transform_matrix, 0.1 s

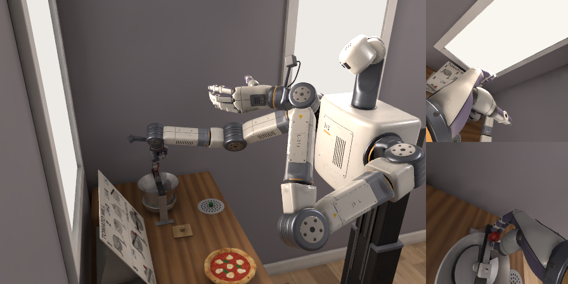R 637 -552 171, 3 2 -100, -21 -98 -2, 20, tips 15 28 125, 25 62 126, 7 63 125, -10 43 56, -22 42 51. L 462 -57 670, 20 -98 4, -97 -19 17, 96, tips 15 12 123, 21 -106 124, 4 -106 125, -13 -107 122, -28 -104 102. Camera 792 916 965, -25 -87 -42, -96 27 0
right matrix: 0.977 -0.211 0.026 0.637 -0.211 -0.977 0.018 -0.552 0.022 -0.023 -1.000 0.171; gripper: 0.020; thumb: 0.015 0.028 0.125; index: 0.025 0.062 0.126; middle: 0.007 0.063 0.125; ring: -0.010 0.043 0.056; little: -0.022 0.042 0.051
left matrix: 0.157 -0.968 0.197 0.462 0.070 -0.188 -0.980 -0.057 0.985 0.168 0.038 0.670; gripper: 0.096; thumb: 0.015 0.012 0.123; index: 0.021 -0.106 0.124; middle: 0.004 -0.106 0.125; ring: -0.013 -0.107 0.122; little: -0.028 -0.104 0.102

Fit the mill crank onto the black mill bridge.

right matrix: 0.977 -0.211 0.025 0.637 -0.212 -0.977 0.019 -0.552 0.020 -0.024 -1.000 0.181; gripper: 0.031; thumb: 0.015 0.021 0.125; index: 0.025 0.071 0.126; middle: 0.007 0.071 0.125; ring: -0.010 0.042 0.057; little: -0.022 0.041 0.052
left matrix: 0.158 -0.968 0.197 0.463 0.070 -0.188 -0.980 -0.057 0.985 0.168 0.038 0.670
